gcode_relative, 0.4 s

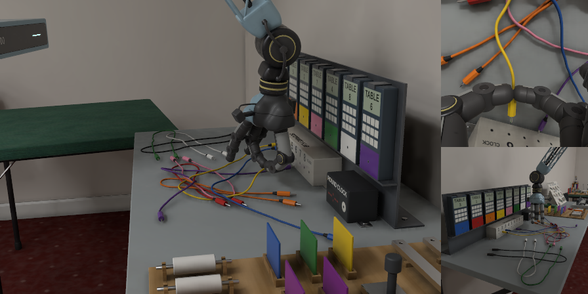R 753 -75 50, -8 11 -99, -58 80 14, 0, tips 0 -13 158, 30 96 176, 0 7 160, -30 105 172. Base. Camera 705 -1193 411, -5 96 -27, 100 4 -3

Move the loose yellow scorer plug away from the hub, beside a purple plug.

G91 G1 X-60.5 Y-68.5 Z12.9 A-0.4 B-0.2 C-34.3 S0.0
M100 (thumb) 0.0 4.2 -3.2
M100 (index) 0.0 1.3 -1.0
M100 (middle) 0.0 -6.0 -5.6
